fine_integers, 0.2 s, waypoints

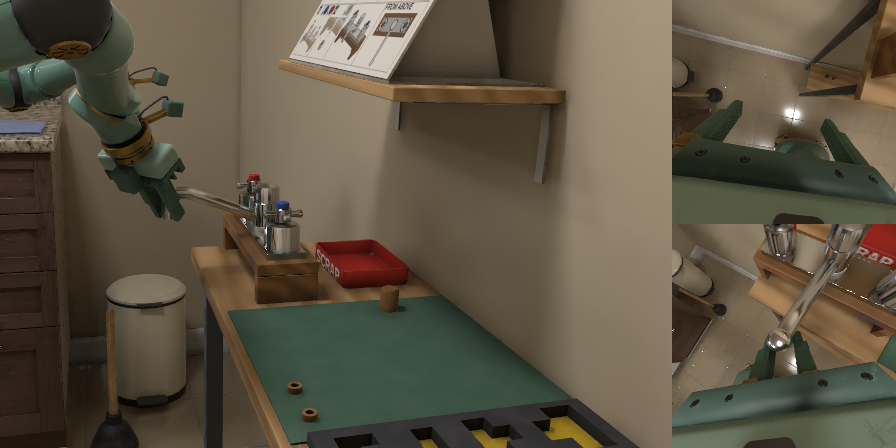R 484 -39 105, 41 39 -83, 69 -73 0, 25. L 473 308 120, 34 0 -94, 0 -100 0, 110. Base. Camera 389 -1170 385, 30 92 -25, 95 -29 4
48438,-3905,10495,-26128,-10357,-8067,2486,47329,30812,11956,30895,-58,5446,11000,0,0,0

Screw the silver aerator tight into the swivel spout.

48591,-3952,10452,-23456,-14011,-7287,0,47340,30844,11957,30909,-56,5450,11000,-14,-3,0
